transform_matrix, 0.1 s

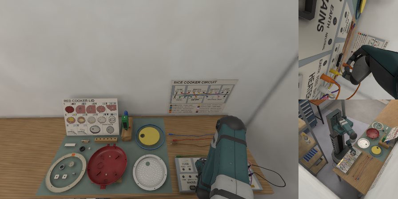R 437 -144 77, 47 -74 -48, 85 53 0, 0, tips 17 34 107, 19 54 109, 7 45 62. Base. Camera 24 182 959, 74 8 -66, 10 -99 0
matrix: -0.260 0.845 0.467 0.437 0.406 0.535 -0.741 -0.144 -0.876 -0.003 -0.482 0.077; gripper: 0.000; thumb: 0.017 0.034 0.107; index: 0.019 0.054 0.109; middle: 0.007 0.045 0.062
base: 0.000 0.000 0.000

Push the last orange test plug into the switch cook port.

matrix: -0.245 0.840 0.483 0.439 0.375 0.542 -0.752 -0.146 -0.894 -0.003 -0.448 0.069; thumb: 0.019 0.055 0.094; index: 0.024 0.033 0.091
